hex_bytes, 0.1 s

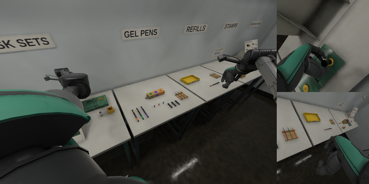R 486 314 446, 0 100 -1, 50 0 87, 26, tips 16 19 107, 16 76 108, 6 43 75, -10 40 66, -22 39 60. L -506 484 509, -7 94 33, -17 -34 92, 27, tips 15 -26 125, 24 -68 125, 6 -68 125, -10 -40 66, -21 -39 60. Base. Head 35 38. Camera 581, -1 63 78, 100 2 0

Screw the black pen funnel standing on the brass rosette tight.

800800800800800800B8A8008008008008008008008008008008008008008008007FC7FC8027F7841749C547FE8317F480081480080081A800800800800800800800800800800800800
